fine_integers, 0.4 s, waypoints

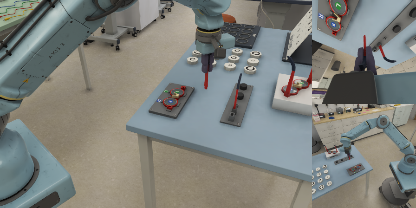R 632 -154 134, -1 -2 -100, 94 -35 0, 5. Base. Camera 35 -595 534, 54 61 -58, 73 -69 -4
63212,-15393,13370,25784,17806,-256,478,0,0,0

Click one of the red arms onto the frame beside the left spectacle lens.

63812,-7298,13681,19077,24994,43,0,-3,0,1
